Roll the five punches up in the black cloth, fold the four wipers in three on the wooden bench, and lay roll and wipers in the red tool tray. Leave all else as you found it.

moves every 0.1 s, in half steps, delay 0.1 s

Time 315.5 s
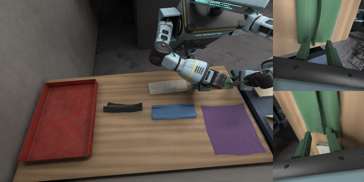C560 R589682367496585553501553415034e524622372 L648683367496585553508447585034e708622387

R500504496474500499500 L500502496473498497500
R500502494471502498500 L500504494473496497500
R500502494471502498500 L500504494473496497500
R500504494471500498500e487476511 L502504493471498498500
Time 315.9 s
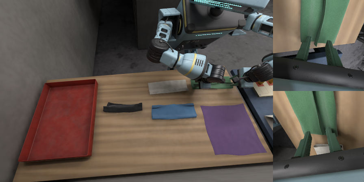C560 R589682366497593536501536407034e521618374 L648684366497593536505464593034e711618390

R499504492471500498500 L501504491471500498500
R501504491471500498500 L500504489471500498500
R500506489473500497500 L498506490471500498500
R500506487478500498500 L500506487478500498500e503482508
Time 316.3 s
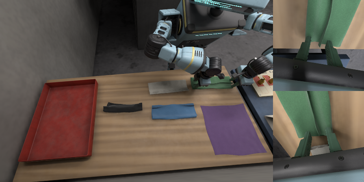C560 R589683364499599515501515401034e518614377 L648684364499599515504485599034e714615392

R499506485485500499500 L501504485485500499500
R500504483489500500500 L500506483489498500500
R502504482 L500506483494498500500
R500506483497500499500 L500506483496500500500
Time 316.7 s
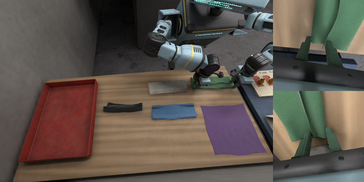C560 R589685361500600502501502400034e517612377 L648686361500600502503498600034e715612394

R499508485 L499506485
R498508488498500501500 L500508487
R500508489 L500508489
R501506491 L499506492
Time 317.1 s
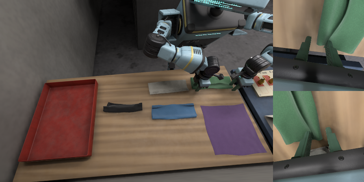C560 R589686358500600500501500400034e517613377 L648687358500600500503500600034e714613393

L500504494
R499502498
hold
hold
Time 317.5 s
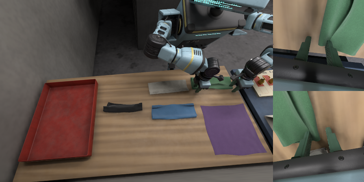C560 R589687356500600500501500400034e517614377 L648688356500600500503500600034e713614392

L500500500
R500498500 L500498500
R499486498 L499486498
R501474491e501486504 L500474494
R504470475e505486502 L503470480500498500500
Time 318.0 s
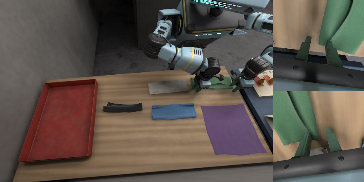C560 R589685356500600500501500400034e517614377 L648686356500600500503500600034e713614392

R506474459500502500500e515488499 L506472464500494500500
R508482448 L505480451500492500500
R508488442500502500500 L506486447500490500500
R508492442 L507492444500490500500
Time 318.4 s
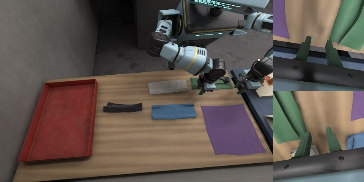C560 R590680347500600500499500400034e520611376 L649681348500600500498500600034e711612392

R508496442 L507496444500492500500
R506504442500502500500 L508504446500492500500
R507512444 L508510446498490501500e472510483
R507512450498502501500 L505514451497492499500e470508483
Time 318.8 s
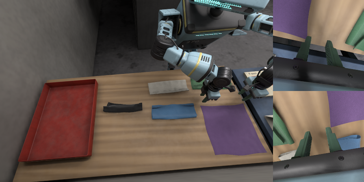C560 R592680334500600501498501400034e526614374 L650681336500600501491499600034e707615388

R506512457 L504510458499494498500
R505508466 L503508467500494500500
R504506475 L504506475
R501502487
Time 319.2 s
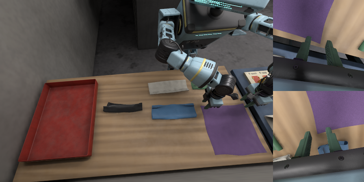C560 R593682325500600500498500400034e532617371 L651683327500600500486500599034e701617385

L501500497
R500500500
hold
L500502500500498500500
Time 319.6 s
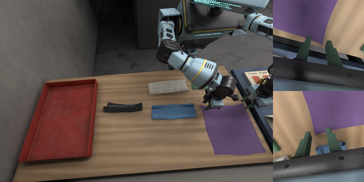C560 R593682324500600500497500400034e533618371 L651683326500600500486500599034e700618385

R500506500 L500504500
R500510500 L500510500498500501500
R500514500497502499500 L498516501496500500500
R502518499496500500500 L500518500496498500500
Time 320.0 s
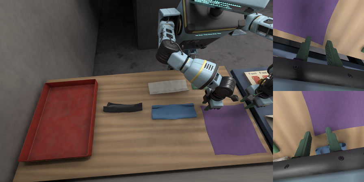C560 R593684324500600500497500400034e533619371 L651685326500600499485501599034e701618385

R500520500 L500520500
R500518500497500499500 L500520500498498501500
R499514498 L500516500497498499500
R499508498498500501500 L500508500
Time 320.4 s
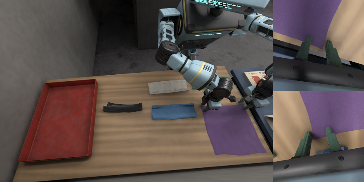C560 R593688324501600497497497400034e533620371 L651689326500600497484503599034e701620385

R500504500498500501500
hold
hold
R500506500500500500497 L500504500500500500497
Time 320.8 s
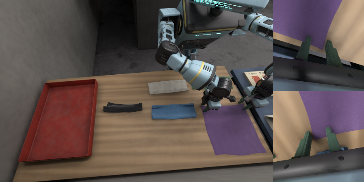C560 R593688324500600496497496400033e532620371 L651689326501600496484504599034e701620385

hold
R500506500500500500497 L499504498498500501497
R501504497500500500497 L499504498500500500497
L500504496500500500497
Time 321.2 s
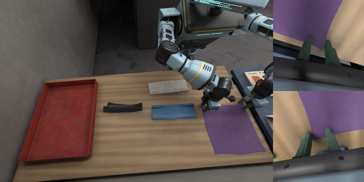C560 R593688324500600496497496400029e532620371 L651689327501600496484504599029e701620385

R499504498500500500497 L500504496498500501497
L500504496499500503497
R499504498500500500497 L500504496500500500497
L501504497500500500497
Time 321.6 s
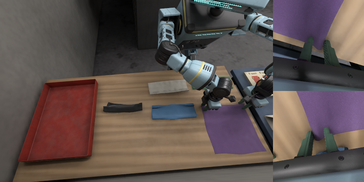C560 R593688324500600496497496400023e532620371 L651689326500600496484503599024e702620385

R500504500500500500497 L499504498498500501497
L499504498500500500497
R500504500502500499497 L499504498500500500497
L500504500500500500497
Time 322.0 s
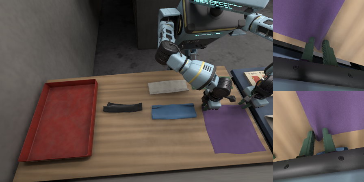C560 R594688324500600496497496400018e532620371 L651689326501600496484504599019e701620385

R500504500500500500497 L500504500500500500497
L500504500500500500497
R498504501501500502497 L500504500500500500497
L501504502503500501497
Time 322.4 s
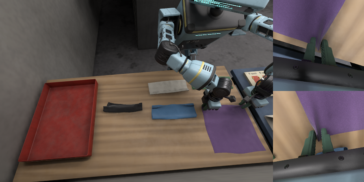C560 R594688324501600495497495400012e532620371 L651689326501600495484505599013e701620385

R501506502502500499497 L501504502503500501497
L500504500500500500497
R499506503502500499497
L500504500502500499497
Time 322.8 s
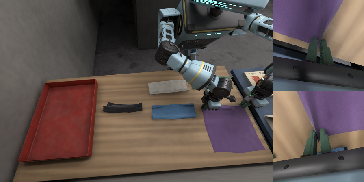C560 R594688324501600496497496400004e532620371 L651689326500600495484505599008e702620385

R500506500
R500506500501500502497
hold
L500504500501500502497
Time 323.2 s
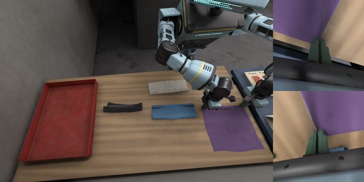C560 R594688324500600496497496400002e532620371 L651689326501600496484504599003e701620385

hold
L500504500500500500500
R500506500502500499506 L500504500500500500506
hold
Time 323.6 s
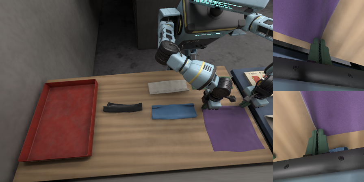C560 R594688324500600496497496400003e532620371 L651689326500600496484504599003e702620385

hold
R500506500500500500500
hold
hold
R498498507498500501500 L500498506498500501500
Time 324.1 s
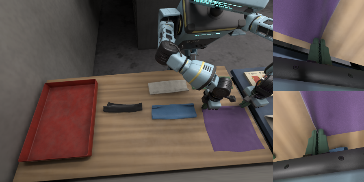C560 R594688324500600496497496400003e532620371 L651689326500600496484504599003e702620385

R497492516496498500500 L499492515496502500500
R498484524496498500500e482478509 L498482524495502498500
R498480530496498500500e481472511 L497478531495502498500
R496484536496496500500 L497482537496502500500
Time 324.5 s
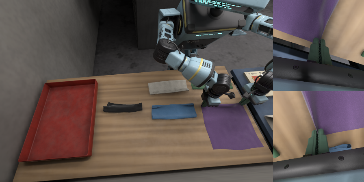C560 R593686328501600493498493400003e530618372 L651687330501600492485508599003e704618386

R496490540 L497490539498504501500
R498492541498498501500 L497494539e518482515
R498494541 L496494542500502500500
R496494540500498500500 L499494543
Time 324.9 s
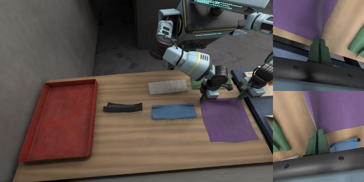C560 R593683337501600490500490400003e525614374 L650684339501600491487509599003e709614390

R496494540500498500500 L498496541500502500500
R499496537500498500500 L496496536500502500500
R499496532500498500500 L497496531500502500500
R498496524 L498496524
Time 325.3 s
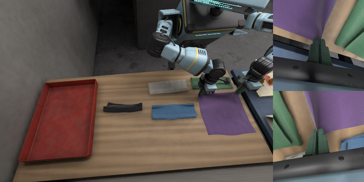C560 R592682345501599490502490401003e521612376 L650683347501599490488510599003e713611393

R498498518 L498498518
R499500509 L500500511
hold
R500500500
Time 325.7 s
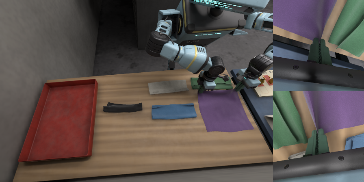C560 R592682348501599490502490401003e520611377 L649683351501599490489510599003e714611394

hold
hold
R500496496504500500500 L500496494504502499500
R500490489509498501500 L500488487509502501500
R501484480516498503500 L501484480515502501500
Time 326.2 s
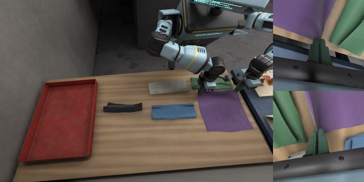C560 R592681348501600492502492400003e520611376 L649682350501600492490508599003e714611393

R501480474520498503500 L502480476520502501500
R502482470522496501500 L500482472522504502500
R501486468520496501500 L501486468520504501500
R502490465520498501500 L502490465518504502500
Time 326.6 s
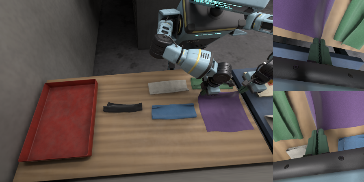C560 R592677342500600507505507400003e524613375 L650678344499600507492493599003e709612390

R501492463518498502500 L501492463518504502500
R501498463515496501500 L503498463517504500500
R501504463515496501500 L501504463515504501500
R501508463515498501500 L501508463513504501500
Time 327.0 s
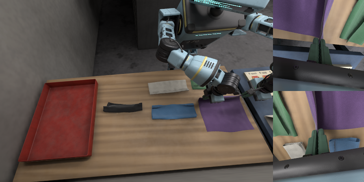C560 R592676334499598520507521402003e533616372 L650677336499598521495479598003e700616385

R502510465513498500500 L502510465513504501500
R503516467511496500500 L503516467511504502500
R501520468511496502500 L501520468511504500500
R500522472511498500500 L502522471511502500500
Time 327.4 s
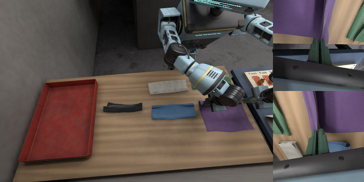C560 R593679326498595531509531405003e544622369 L650680329497595530498470595003e689622381

R500522477509498501500 L502520476509502501500
R500518483506498500500 L502516482506502500500
R501512487504500500500 L501514487504502500500
hold
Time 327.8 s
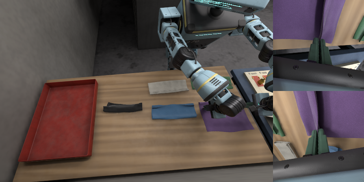C560 R593683322498593537511537408003e556629369 L651684324497593537500463593003e675630378

R501502497
hold
L500500500
hold
hold
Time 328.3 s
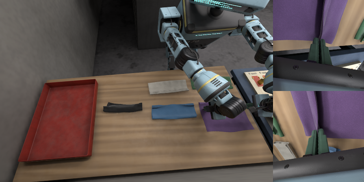C560 R593683321497593537510537408003e560631369 L651684323497593537500463593003e670632378

hold
R500500500498500501531 L499500498500500500531
R499502498 L501500497497500499500
R499502496497500499500 L499502498496500500500
R500502496496500500500 L500500496
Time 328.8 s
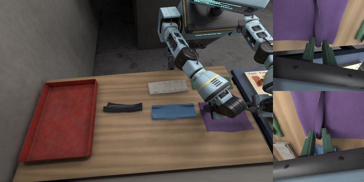C560 R593683321497593537510537408024e560631369 L650684323498593537500463593025e671631378

R500500496 L499500496498500501500
R500500496 L499502498497500499500
hold
hold
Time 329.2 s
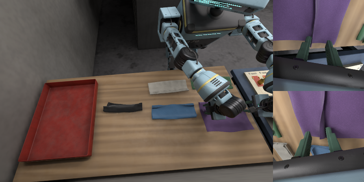C560 R593684320497594535510535407034e559630369 L650684322498594534500466594034e672631378

hold
hold
R499500496491500499500 L500500496494498500500
R500502494485500499500 L501502491487498499500
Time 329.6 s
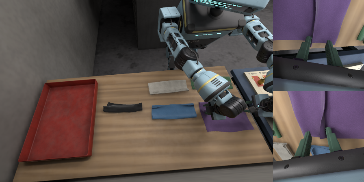C560 R593684320497594534510534407034e560630369 L651685322498594534500466594034e673631378

R498502490480502499500 L500502489480498499500
R500504489476502498500 L500504489474498499500
R500504489473502497500 L502506489471498498500
R500504489473500497500 L500506489473498497500
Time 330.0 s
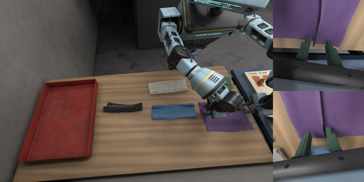C560 R593684317498598518509518402034e549626369 L651686320499598518498482598034e684626379

R500506489476500498500e463476505 L500506489476500498500e532476512
R501506487478500498500e474478505 L500504487478500499500
R501504487487500499500 L501502485487500500500
R501502485 L502502482
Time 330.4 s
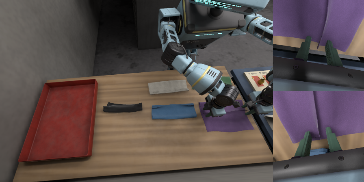C560 R593686315500600500509500400034e541621369 L651687317500600501498499600034e692621381

R500504483 L502506482
R502504482 L503506484
R503504486 L500504487
R502506489 L500504489
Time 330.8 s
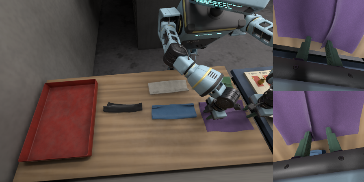C560 R593686311500600500509500400034e543623369 L651688314500600500498500600034e689623381

R500506489 L501506491
R499504492 L502506493
L500502496
R500500500
